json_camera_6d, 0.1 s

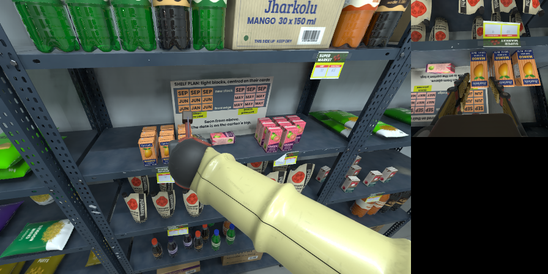R -65 18 553, -16 -9 98, -98 9 -15, 50. Base. Head -10 32. Camera 397, 0 -85 -53
{"arm": {"position": [-0.065, 0.018, 0.553], "rotation": [0.078, 0.991, 0.104, -0.984, 0.093, -0.151], "gripper": 0.050}, "base": [0.000, 0.000, 0.000], "head": [-0.174, 0.559]}

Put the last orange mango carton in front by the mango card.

{"arm": {"position": [-0.062, 0.021, 0.537], "rotation": [0.078, 0.992, 0.104, -0.984, 0.093, -0.151], "gripper": 0.050}, "base": [0.000, 0.000, 0.000], "head": [-0.176, 0.561]}
